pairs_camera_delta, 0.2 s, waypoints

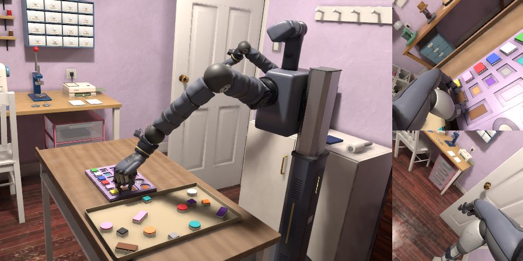R 161 -294 1967, -8 95 30, -74 -26 63, 96, tips 15 -12 123, 21 106 124, 4 106 125, -13 107 122, -28 104 102. L -257 205 1217, -8 95 30, 81 -11 57, 12, tips 15 -28 124, 16 -64 125, 6 -45 63, -10 -42 56, -22 -41 51. Camera 616, 8 -95 -30

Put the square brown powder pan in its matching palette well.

R: position x=+0 y=+0 z=+0 rotation rx=+0.0 ry=+0.1 rz=+0.0 | L: position x=+0 y=-1 z=+0 grip=+1 thumb thumb_x=+0 thumb_y=+2 thumb_z=+0 index index_x=+0 index_y=-2 index_z=+0 middle middle_x=+0 middle_y=+0 middle_z=+0 ring ring_x=+0 ring_y=+0 ring_z=+0 little little_x=+0 little_y=+0 little_z=+0
